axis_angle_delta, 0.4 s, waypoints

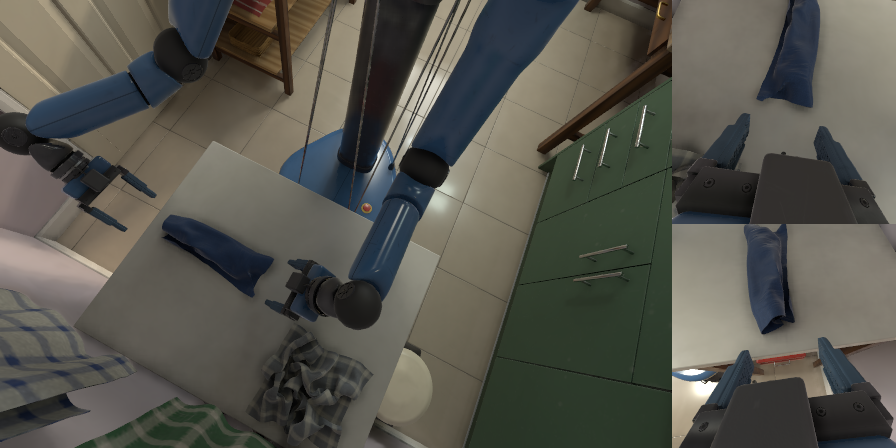R 573 -323 832, 8 70 -71, 100 -1 10, 85. L 567 59 853, 7 -62 -78, -100 0 -8, 85. Base. Camera 605 140 1521, -30 -6 -95, -45 89 8

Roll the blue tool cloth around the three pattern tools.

right position: -0.7 -0.1 -0.4; rotation: 0.94 0.34 0.07 4.2
left position: -0.5 -0.2 -0.3; rotation: -0.95 0.27 -0.14 3.7
base: 0.0 0.0 0.0
